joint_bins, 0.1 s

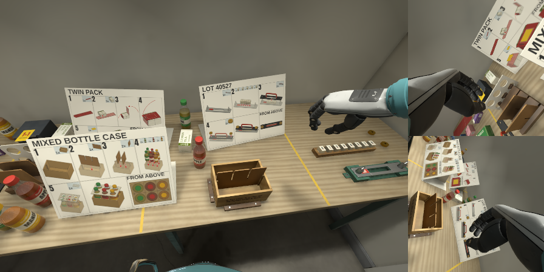R joints 73 85 -59 133 82 -58 -4, 405 -294 359, 28 -14 -95, 64 76 8, 14, tips 15 32 125, 24 61 125, 7 61 126. L joints 81 89 -81 78 81 -47 -12, 445 670 287, 0 30 -95, -100 -1 -1, 14, tips 15 -33 125, 24 -62 126, 6 -61 125. Torso joints 432. Base. Head 0 48. Camera 111 0 648, 67 0 -74, 0 -100 0

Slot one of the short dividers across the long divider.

128 128 128 128 127 128 127 38 128 128 128 128 128 128 128 128 128 128 123 117 114 133 139 126 36 128 128 128 128 128 128 128 128 128 130 128 128 128 128 128
